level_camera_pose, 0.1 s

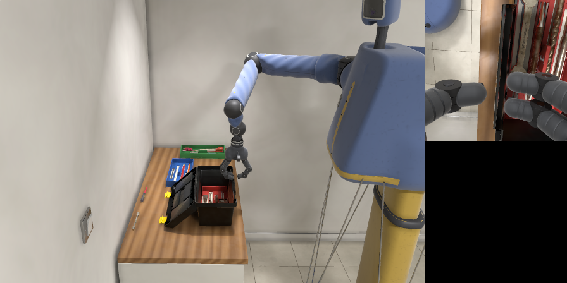R 124 887 1625, -1 100 -1, -100 -1 -1, 19, tips 0 -22 159, 15 20 160, -15 20 160. Base. Camera 1061, 1 39 92, 100 -1 0
R531722656499600499400499499019t500500500i500500500m500500500 B500500500

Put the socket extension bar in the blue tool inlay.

R531715656499600500400499499020i500501500m500501500
